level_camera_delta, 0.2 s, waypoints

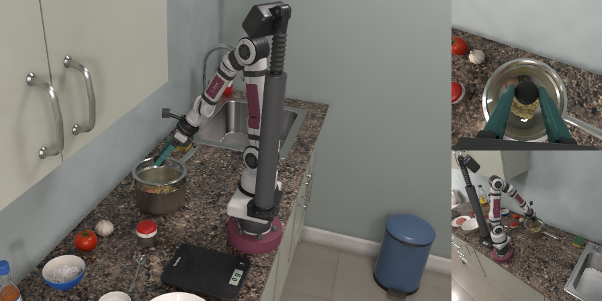R -183 780 1347, -59 81 4, 7 0 100, 40. Camera 949, 2 48 88, 100 -4 0

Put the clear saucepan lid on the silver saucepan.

R501513500500500500490
